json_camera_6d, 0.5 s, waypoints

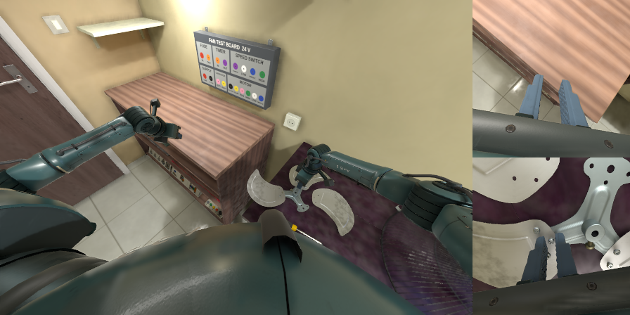R 293 124 724, 0 66 75, -72 52 -46, 13. L -251 -90 663, 12 8 99, 98 14 -13, 23. Base. Head 11 49. Camera 1397, 0 -66 -75
{"right": {"position": [0.293, 0.124, 0.724], "rotation": [0.696, 0.543, -0.471, -0.718, 0.525, -0.457], "gripper": 0.013}, "left": {"position": [-0.251, -0.090, 0.663], "rotation": [0.154, -0.986, 0.061, 0.980, 0.145, -0.134], "gripper": 0.023}, "base": [0.000, 0.000, 0.000], "head": [0.200, 0.850]}

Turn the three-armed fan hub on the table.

{"right": {"position": [0.284, 0.111, 0.692], "rotation": [0.761, 0.494, -0.420, -0.648, 0.569, -0.506], "gripper": 0.038}, "left": {"position": [-0.251, -0.090, 0.663], "rotation": [0.154, -0.986, 0.061, 0.980, 0.145, -0.134], "gripper": 0.023}, "base": [0.000, 0.000, 0.000], "head": [0.201, 0.847]}
